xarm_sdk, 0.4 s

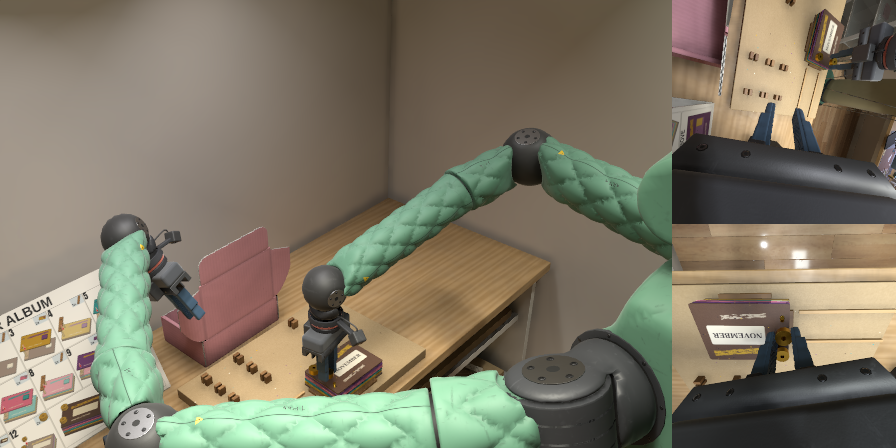R 648 273 918, 0 0 -100, -49 87 0, 21. L 809 487 1048, -28 -45 -85, -86 -27 42, 26. Camera -368 818 1942, 75 -42 -51, -50 -87 -2
right.set_servo_cartesian([647.6, 273.2, 918.5, -179.9, 0.3, -150.4])
right.set_gripper_position(159)
left.set_servo_cartesian([809.1, 487.4, 1048.2, 153.4, -18.2, -64.0])
left.set_gripper_position(197)

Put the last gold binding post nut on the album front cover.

right.set_servo_cartesian([635.7, 268.3, 914.6, -179.9, 0.3, -150.4])
right.set_gripper_position(0)
left.set_servo_cartesian([809.0, 487.4, 1048.3, 153.5, -18.2, -64.0])
